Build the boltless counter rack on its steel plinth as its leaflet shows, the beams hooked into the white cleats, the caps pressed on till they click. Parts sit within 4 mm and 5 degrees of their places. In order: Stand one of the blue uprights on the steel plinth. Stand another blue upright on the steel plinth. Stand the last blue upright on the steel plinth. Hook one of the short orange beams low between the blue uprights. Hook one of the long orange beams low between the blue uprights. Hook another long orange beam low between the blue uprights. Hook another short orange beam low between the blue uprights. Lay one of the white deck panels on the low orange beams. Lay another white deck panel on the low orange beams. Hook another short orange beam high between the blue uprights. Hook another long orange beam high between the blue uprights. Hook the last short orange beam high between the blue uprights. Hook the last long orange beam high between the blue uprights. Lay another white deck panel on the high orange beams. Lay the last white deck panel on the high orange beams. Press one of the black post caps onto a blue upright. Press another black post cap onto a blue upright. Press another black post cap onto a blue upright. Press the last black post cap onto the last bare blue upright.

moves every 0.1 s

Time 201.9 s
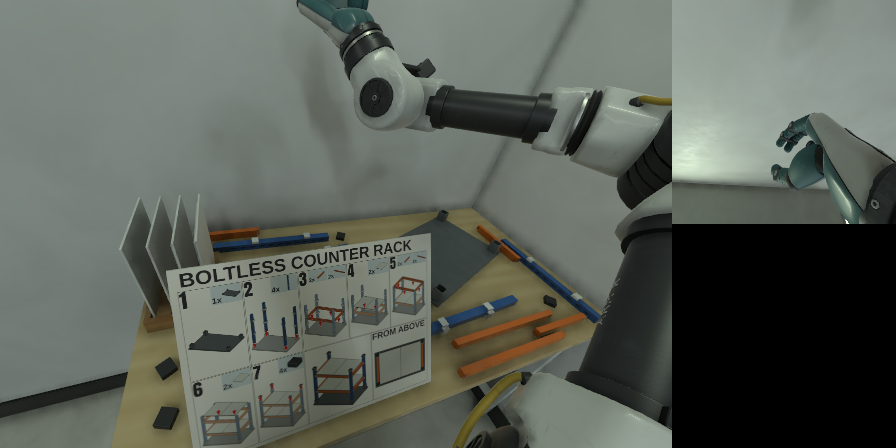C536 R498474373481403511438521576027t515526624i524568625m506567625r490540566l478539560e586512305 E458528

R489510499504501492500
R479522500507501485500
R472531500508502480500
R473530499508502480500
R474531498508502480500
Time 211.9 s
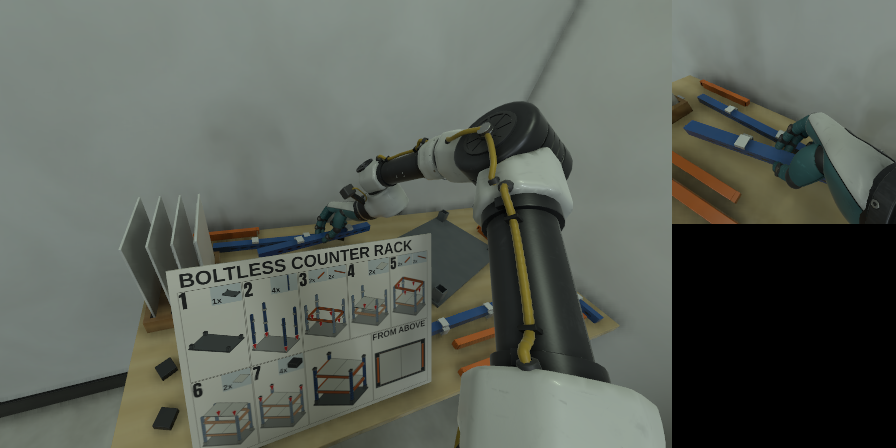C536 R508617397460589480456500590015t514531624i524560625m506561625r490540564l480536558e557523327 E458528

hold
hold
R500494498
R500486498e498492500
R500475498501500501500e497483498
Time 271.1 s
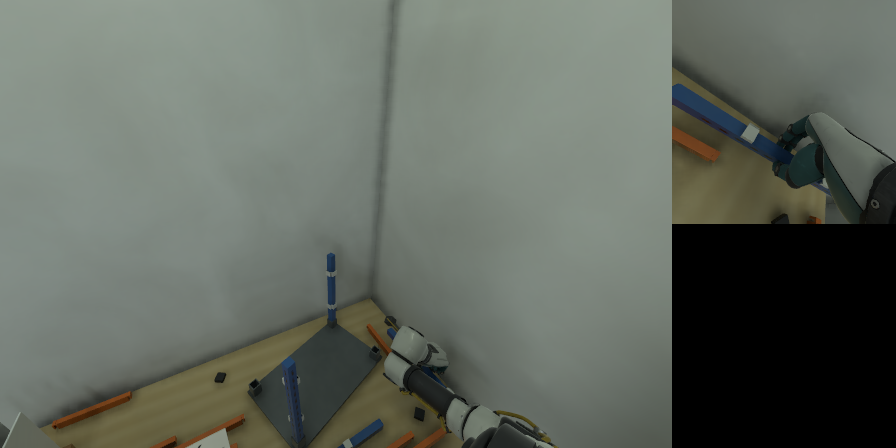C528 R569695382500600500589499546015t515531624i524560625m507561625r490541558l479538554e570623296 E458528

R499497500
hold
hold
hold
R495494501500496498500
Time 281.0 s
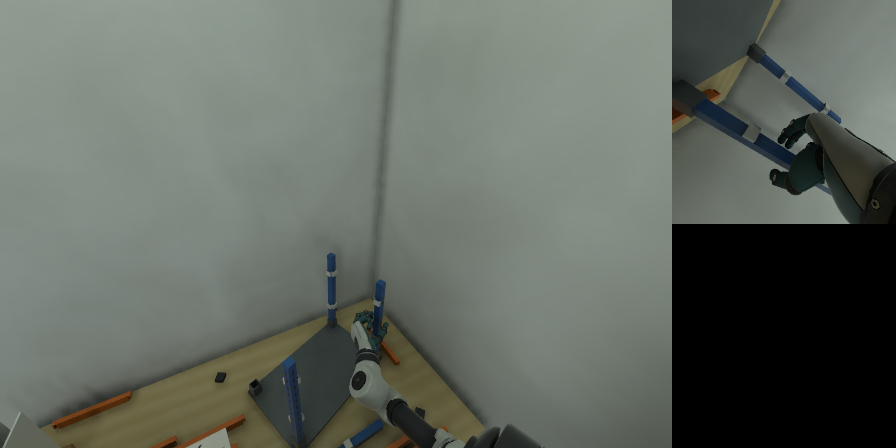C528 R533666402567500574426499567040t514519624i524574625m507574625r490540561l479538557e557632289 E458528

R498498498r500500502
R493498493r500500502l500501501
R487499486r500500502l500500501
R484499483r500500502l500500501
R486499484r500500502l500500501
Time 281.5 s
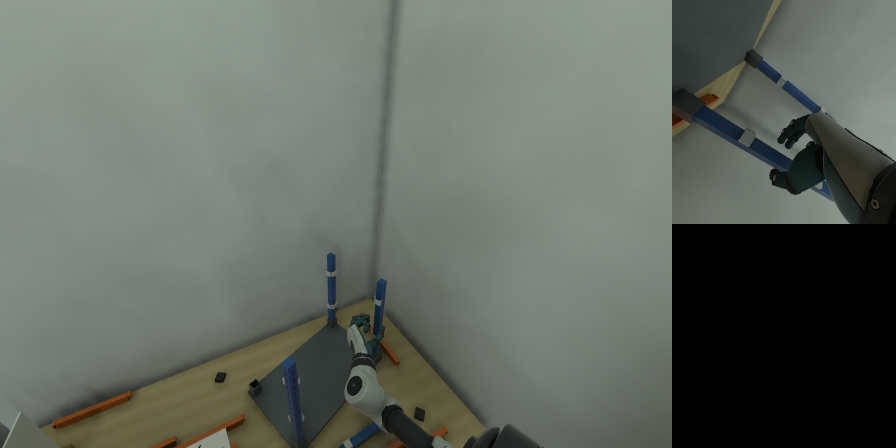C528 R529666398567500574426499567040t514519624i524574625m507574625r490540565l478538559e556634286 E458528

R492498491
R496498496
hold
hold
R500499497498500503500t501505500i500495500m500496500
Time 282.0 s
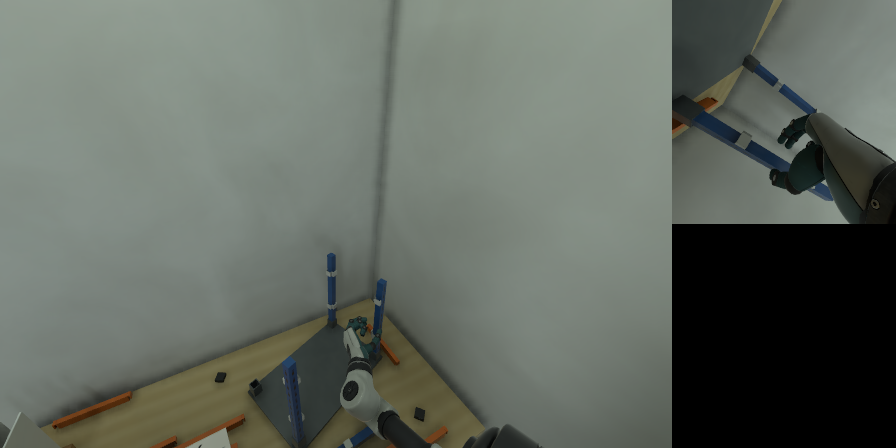C528 R527665396567500574426499567040t514519624i524574625m507574625r490540566l478539559e555634284 E458528

R500499493495500507500
R499499489492499511500i500495500m500496500
R498499487490498513500t500503500i500499500m500499500
R496500485489497515500t501514497i499493499m500494499r500500498l501501499
R495502483488498516500t500504499i500497500m500498500r499500500l501500500
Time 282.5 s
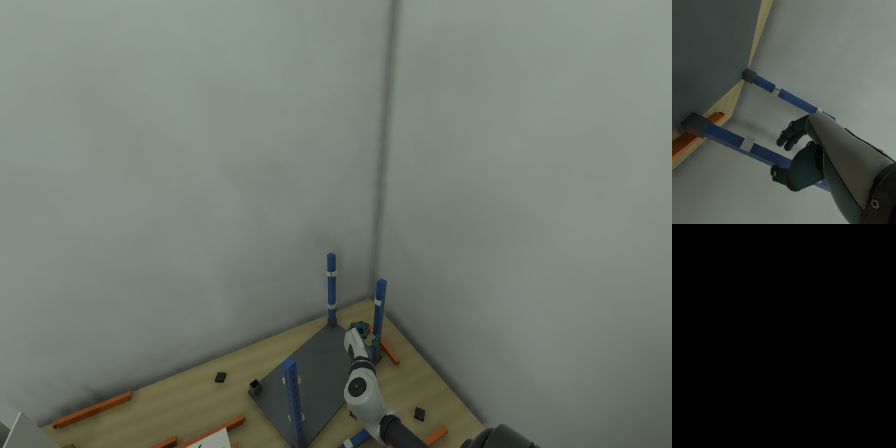C528 R527666392564518574425495566029t515525624i524569625m506570625r490540566l478539559e561634280 E458528

R493506482488499516500t501513496i499492498m499493498r500500498l500501498
R493509482488500516500t499494502i500503501m500501501r500500501l500500501
R494511482488501516500m500502501
R495513481488502516500
R495515480488503516500
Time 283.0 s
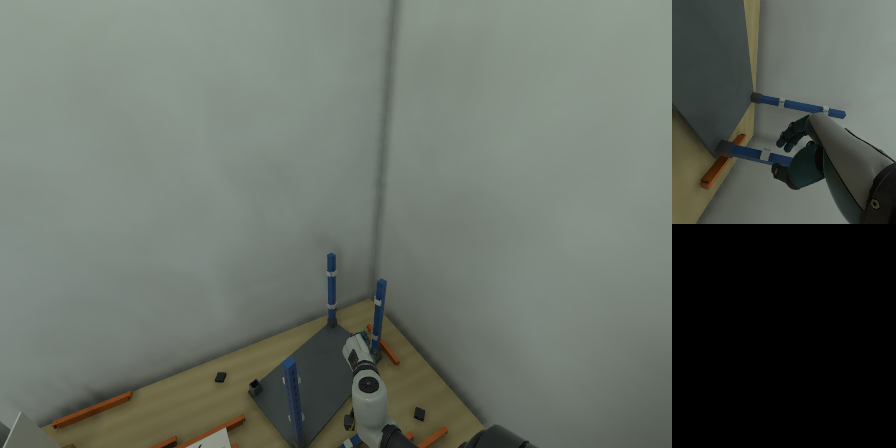C528 R524673383553552567427487567025t515527624i523567626m506567625r490540566l479539559e564633274 E458528

R495516479487504516500
R494516479487505515500
R493516479487505515500
R491517478487504515500
R490516477487504515500
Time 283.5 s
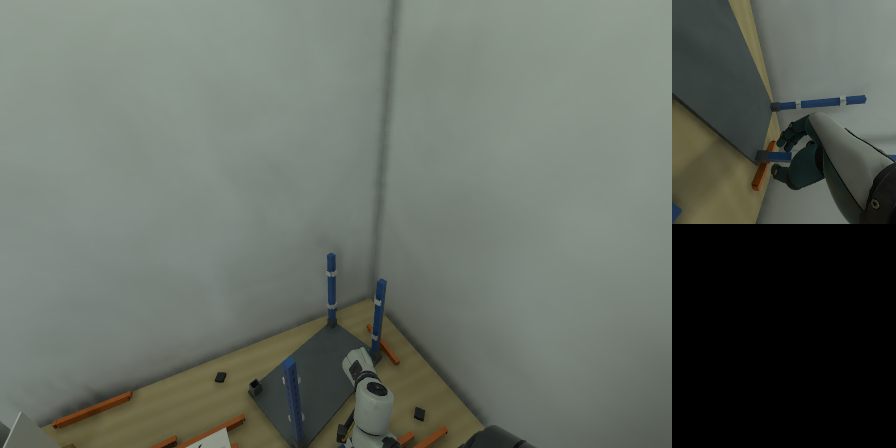C528 R521682372540577550436484575026t515526625i523568626m506568625r490541566l479539560e565634268 E458528

R489515475486503515500
R488514474486503514500
R485512473486503514500
R484512472486503515500
R483510472486502515500
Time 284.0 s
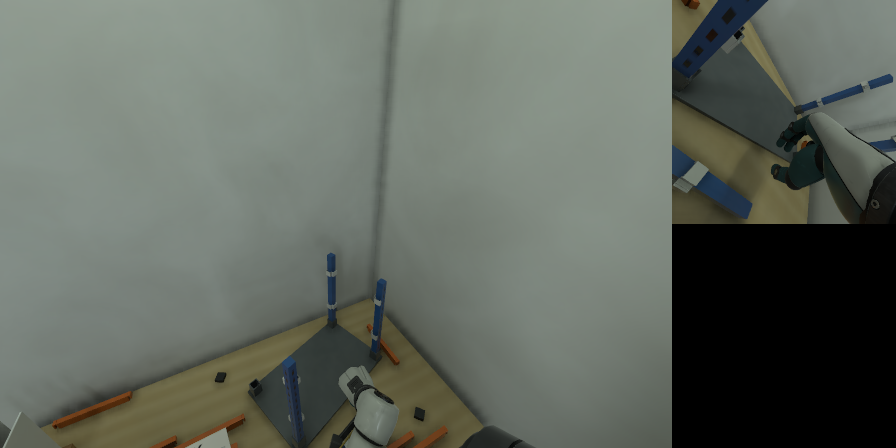C528 R514690359521593529444488582026t515526625i523568626m506568625r490541566l479539560e565634263 E458528

R483509472486502515500
R481507471486502515500
R480506470486502514500
R479504469486501514500
R478502469486501515500
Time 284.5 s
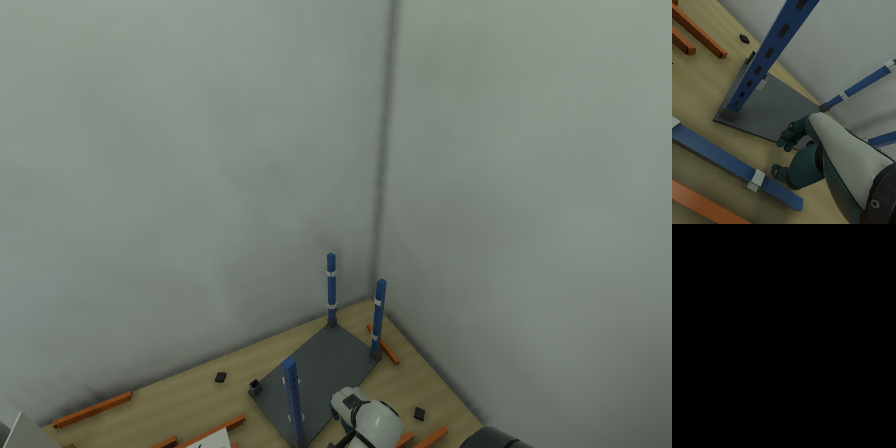C528 R504694344498600506448494585026t515526625i523568626m506568625r490541566l479539560e565634257 E458528

R479501470486500514500
R480499474488500513500
R484498479490500510500
R488497484493500507500
R493497491496500504500
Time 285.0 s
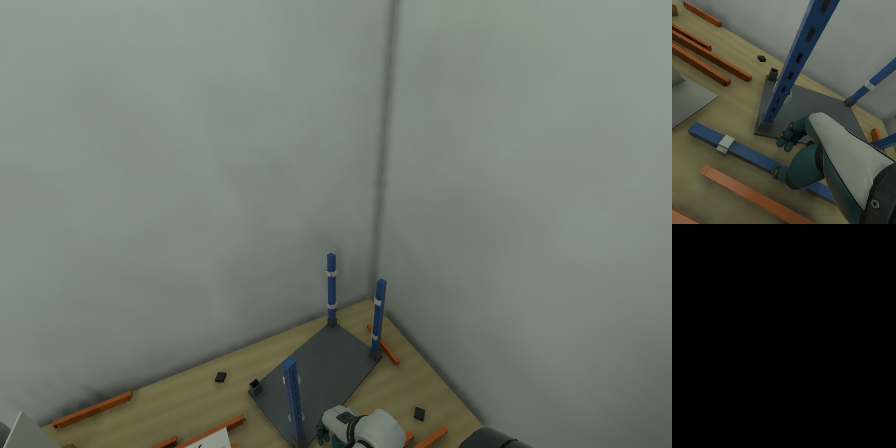C528 R496694331479597488449500586026t515526625i523568626m506568625r490541566l479539560e565633253 E458528

hold
hold
hold
hold
hold
R498500501
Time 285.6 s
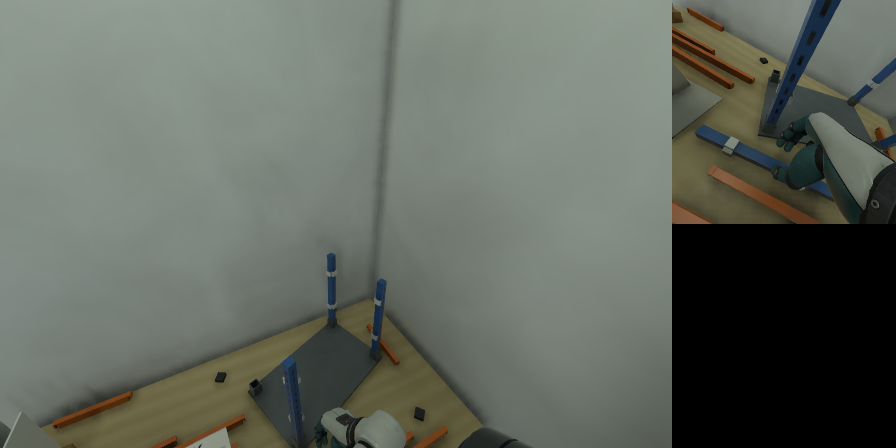C528 R495694330477597487449500586026t515526625i523568626m506568625r490541566l479539560e566633253 E458528

hold
hold
hold
R499508500
R499517499
R499522499
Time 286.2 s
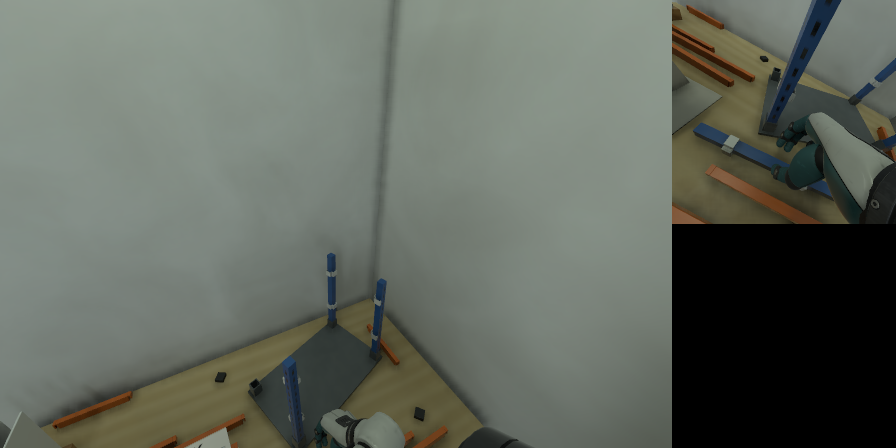C528 R495696331477597487449500586026t515526625i523568626m506568625r490541566l479539560e564634253 E458528

R499520500
R499517500
R499515500
R499512500
R499511500
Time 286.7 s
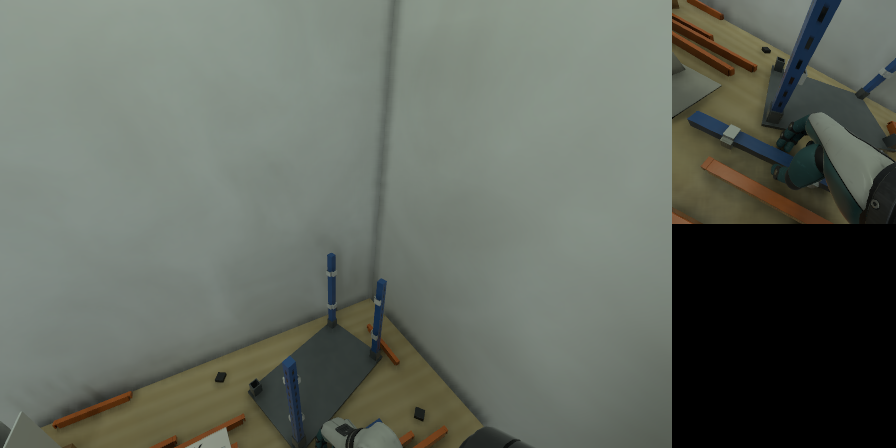C528 R495705331477596487449500586026t515526625i523568626m506568625r490541566l479539560e561635253 E458528

R499507500
hold
hold
Rt500507500i500494500m500496501
R500501499
Ri500493500
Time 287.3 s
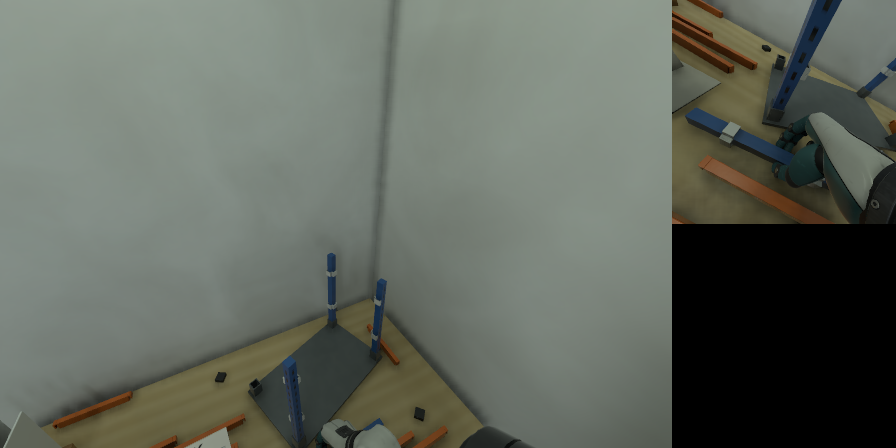C528 R495708331477597487449499586019t515530625i523564626m506565625r490541566l479539560e560636253 E458528

Rt500500499i500495499m500495500
Ri500498499m500495500
Rm500495500
Rm500498500
Rl501497499
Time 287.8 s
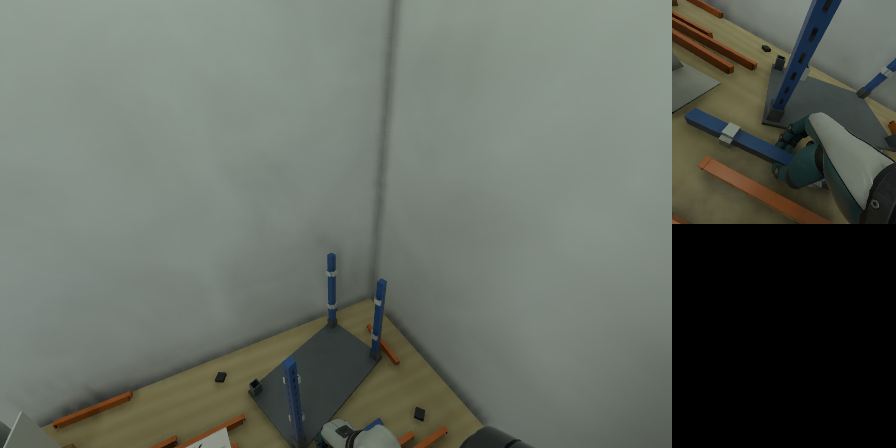C528 R495708331477597488449499586018t515529624i524562625m507562625r490541566l479539560e560636253 E458528

hold
hold
Rl501498500
Rl501499501
Rl501499501
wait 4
R500494498
R500486498
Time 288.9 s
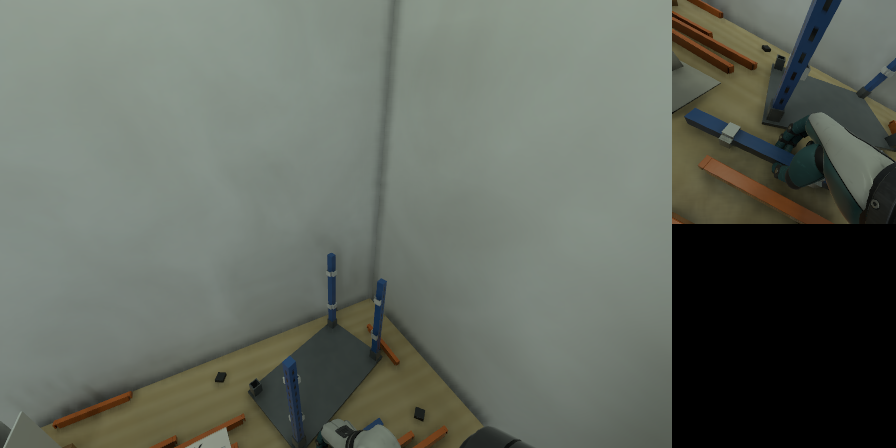C528 R495707331477597487450500586018t515529624i524562625m507562626r490540566l480535560e560635253 E458528

R499476499
R499471500
R499472500
R499477500
R499486500
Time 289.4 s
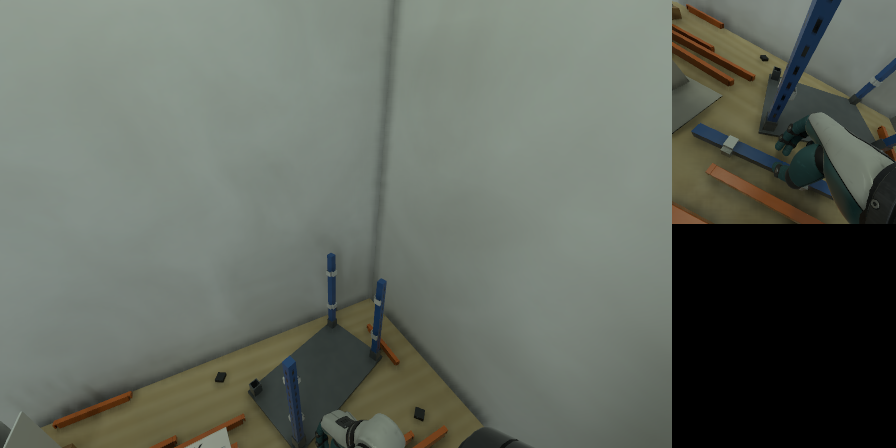C528 R495696331477597487450500586016t515530624i524561625m507560625r490540566l480535560e565633253 E458528

hold
hold
hold
E501509
E504533
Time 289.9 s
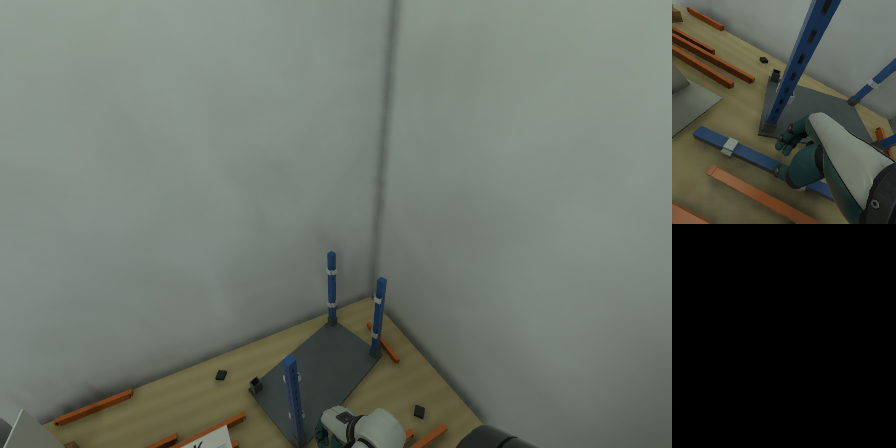C529 R495694331477597487450500586016t515530624i524561625m507560625r490540566l480535560e565633253 E458529

E509565
E512592
E513601
E511588
E508557
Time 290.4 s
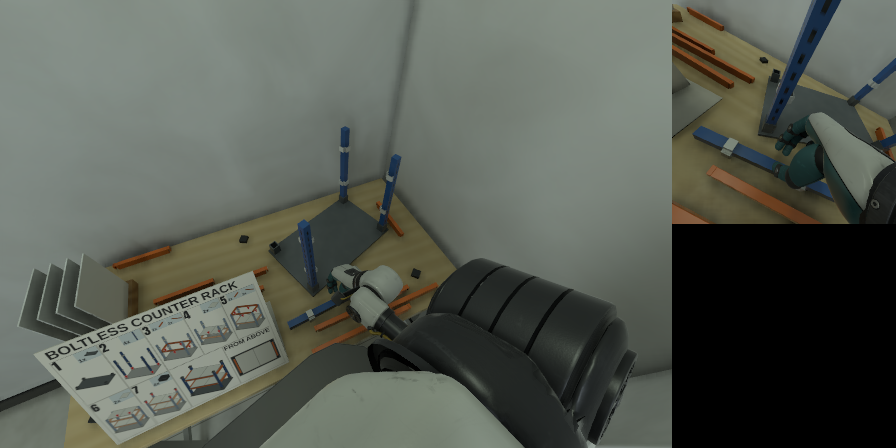C554 R501686336477597488455500589016t515530624i524561625m507560625r490540566l480535560e567624254 E461554

hold
hold
hold
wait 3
R499498499t500496500i500506500m500507500l500503501
R499498499500499500500
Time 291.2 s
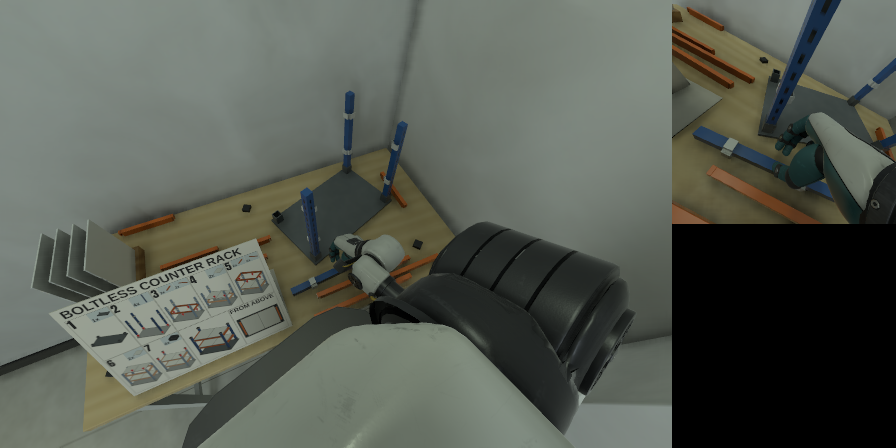C557 R502685336477597488456500590018t515529624i524562625m507562625r490540566l480535560e567623254 E462557

hold
Ri500502500l499501500
hold
R499499499
Rl500501499
hold
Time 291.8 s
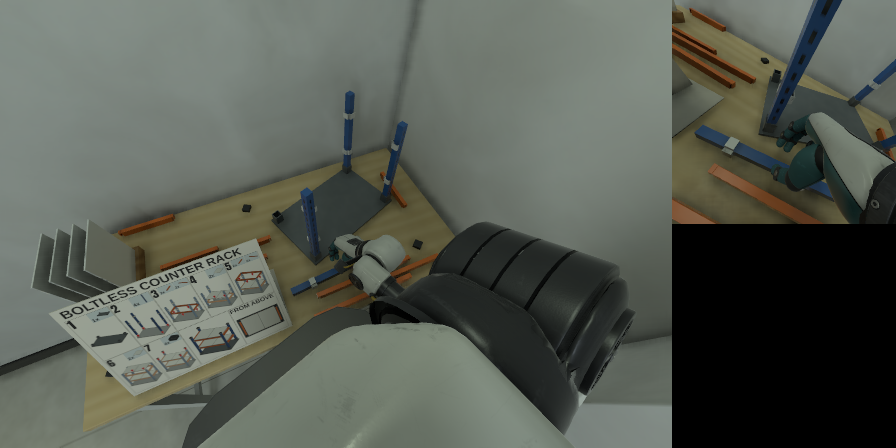C557 R502684336477597488455500589026t515526624i524567625m507567625r490541566l479539560e568623254 E462557

hold
R499508500
R499517500
R499522500499500500500
R498520501
R499517500
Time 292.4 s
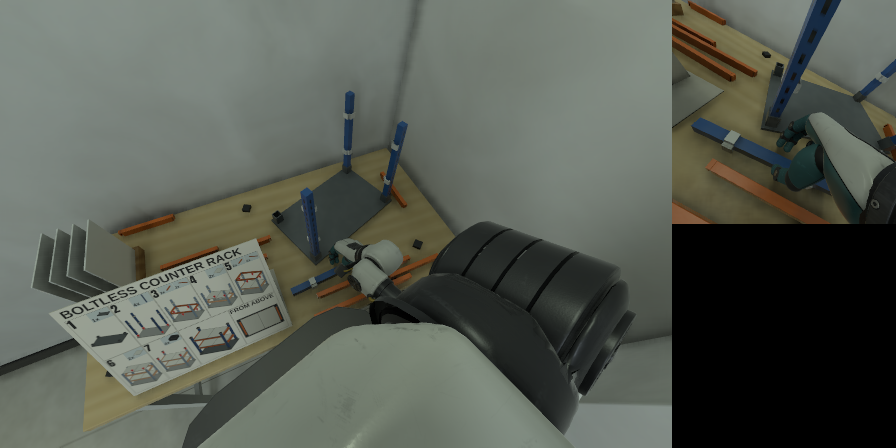C557 R502692336476596487455501589026t515526624i524567625m507567625r490540566l479539559e565624255 E462557

R499514500
R499512500
R499510500
R499507500
R499503500
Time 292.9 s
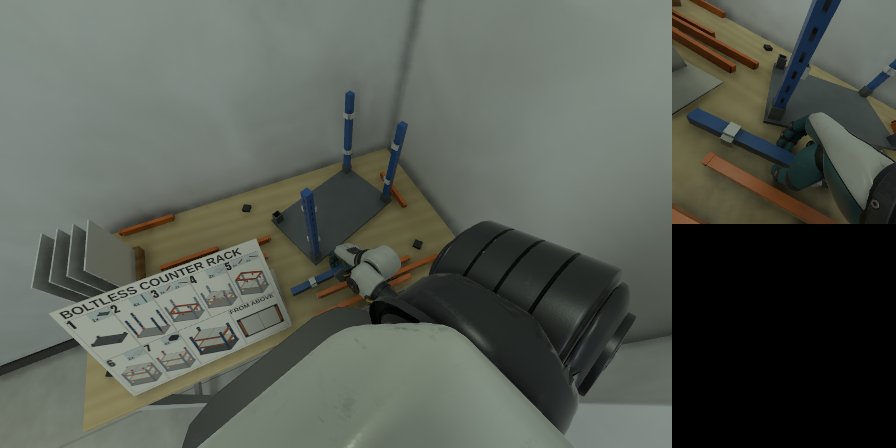C557 R502698336476596488455500589026t515526624i524567625m507567625r490540566l479539559e562625255 E462557

hold
Rm500502500
hold
Rm499502501
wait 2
Rt500504500i500496500m500497501
hold
Ri500496500m500496500
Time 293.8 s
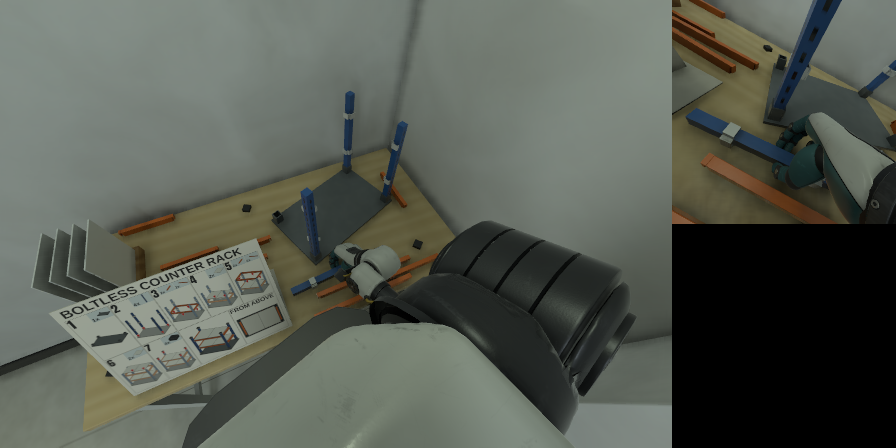C557 R502698336476596488455500589021t515529624i524564625m506566625r490540566l479539559e562625255 E462557

Rt500503500i500495500m500495500
Rt500498500m500495500
Rt500498500m500495500
Rt500503499m500499499
Rt501512497i499495498m500496498r500500498l500501498
Rt502520495i499492497m500493497r500500497l501500497
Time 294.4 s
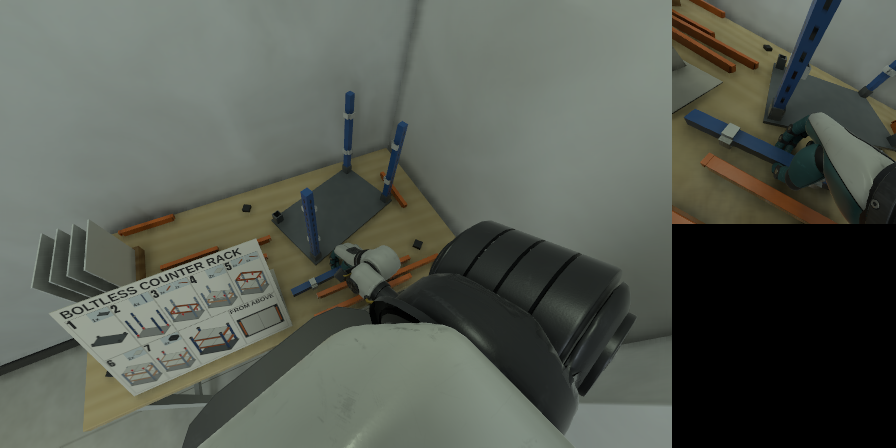C557 R502698336476596488455500589017t515529624i524561625m506561625r490541565l478539559e562625255 E462557

Rt502521493i498490496m499491496r500500497l501501497
Rt502520494r500500497l501501497
Ri498489496r500500497
Rr500500497l500500498
Rr500500497l500500498
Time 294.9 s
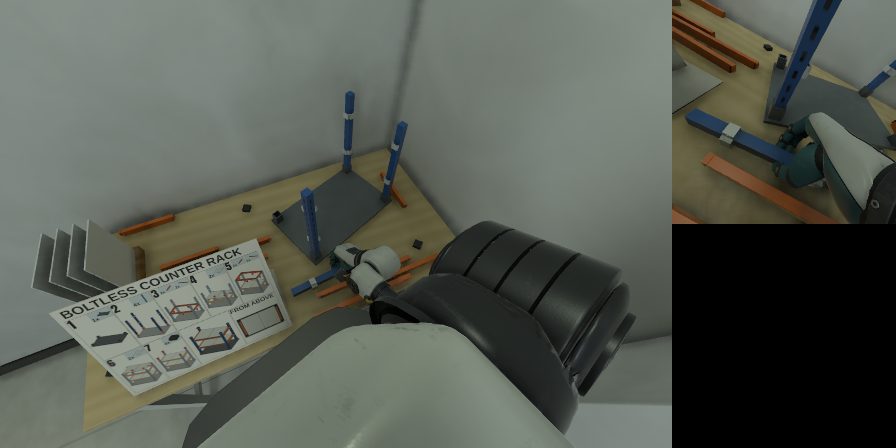C557 R502698336476596488455500589015t515531624i523560625m506561624r490541561l479540555e562625255 E462557

hold
Rr500501498l501498500
hold
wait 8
R499493500
R499485500
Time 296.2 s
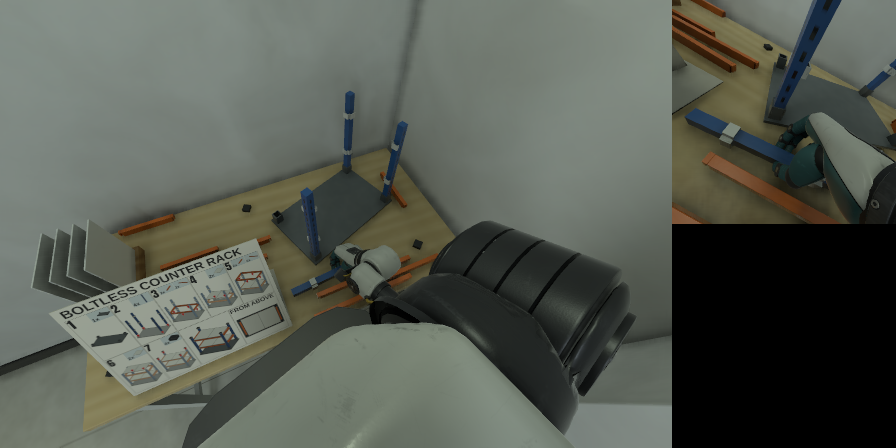C557 R502697336477596487455501589015t515531624i523560625m506561624r491541558l479538554e562625255 E462557

R499474501
R499470500
R498471500
R498478500
R499486501
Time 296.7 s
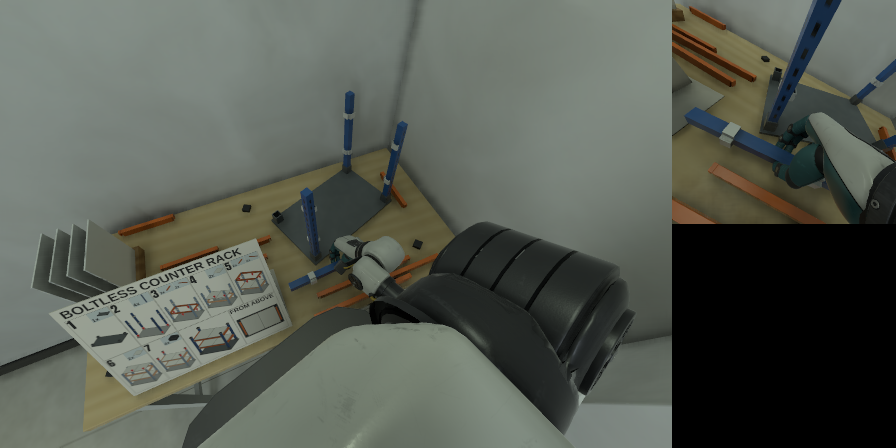C557 R502685336476596488455500589015t515531624i523560625m506561624r491541558l479538554e567623254 E462557

R499492501
hold
hold
hold
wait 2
R503497512501500496500
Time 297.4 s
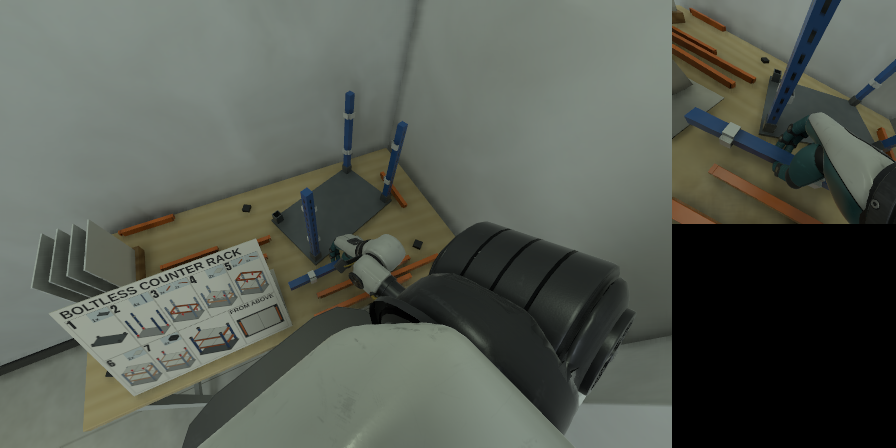C557 R502684336476596487455500589015t515531624i523560625m506561624r491541558l479538554e568623255 E462557

R510496524501501493500
R525493532496501491500
R539491529489502490500
R549486526485503490500
R551482523483506490500
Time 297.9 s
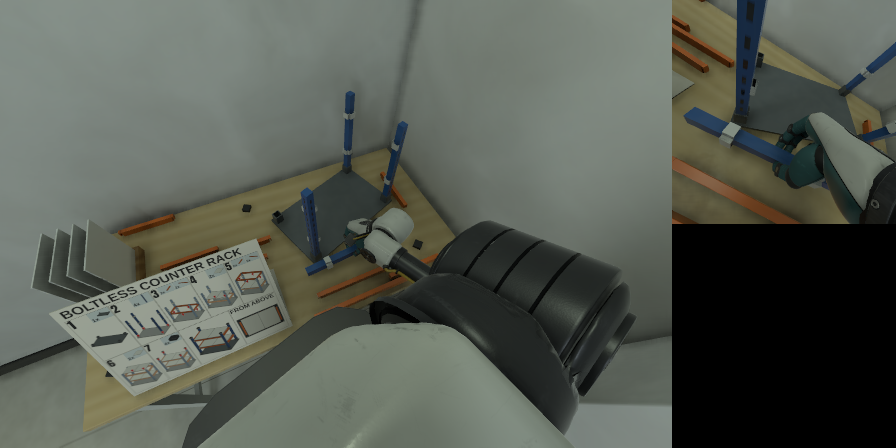C557 R516682348489597478458516589015t515531624i523560625m506561624r491541558l479538554e579617273 E462557

R545481517483509493500
R535483512485513496500
R525489507487516500500
R519495504489519502500
R513499501491519504500
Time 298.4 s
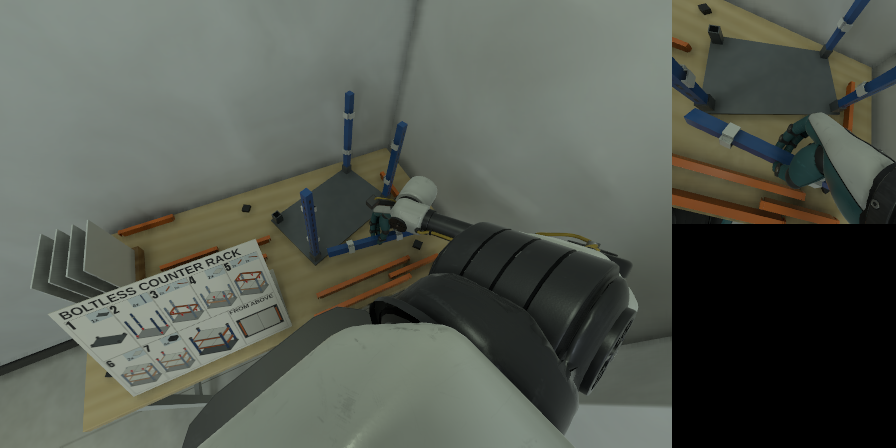C557 R533676352486589457478539589015t514531624i523560625m506561624r491541558l479538554e594597291 E462557

R510501500493519505500
R506501502494519506500
R503499506495519508500
R494491516498518510500
R485483527501515512500
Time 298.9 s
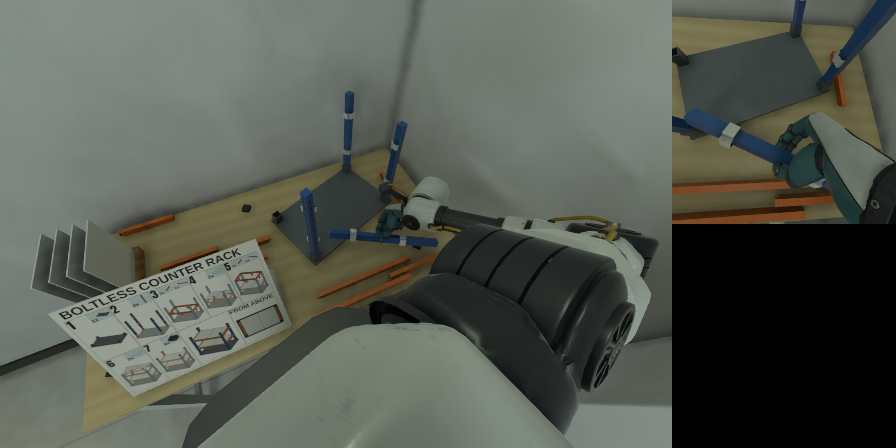C557 R534675355461582457502547588015t514531624i523560625m506561624r491541558l479538554e598590295 E462557

R474475535505509513500
R468470538508503513500
R464465538511498511500
R464463537512495510500
R465461534513493509500
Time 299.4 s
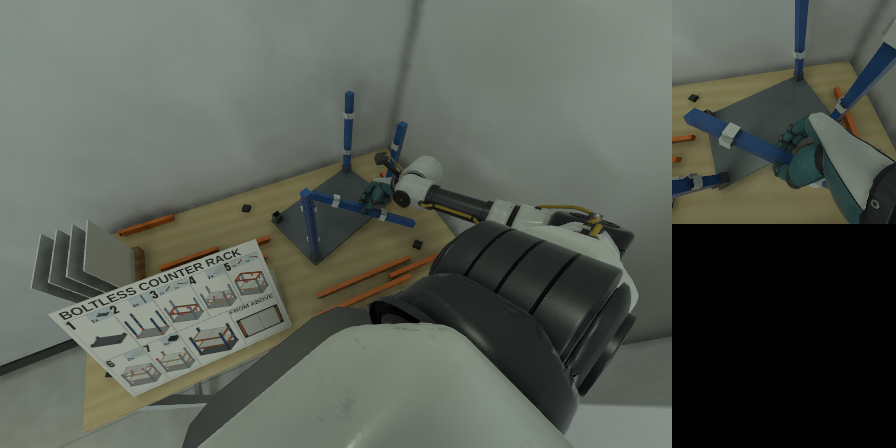C557 R519662373444577470497535594015t514531624i523560625m506561624r491541558l479538554e593593300 E462557

R465459533514493508500
R465457531515493507500
R466455529515493507500
R467453528516492507500
R469453527516493507500
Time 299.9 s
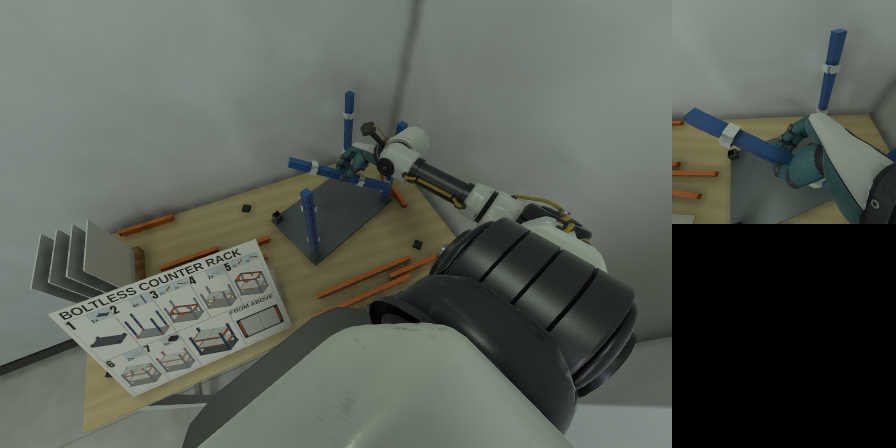C557 R503642388437575480482511598015t514531624i523560625m506561624r491541558l479538554e585598307 E462557

R470450525516493506500
R472450523515494506500
R473450520515494506500
R476455517514495505500
R482462513511496504500
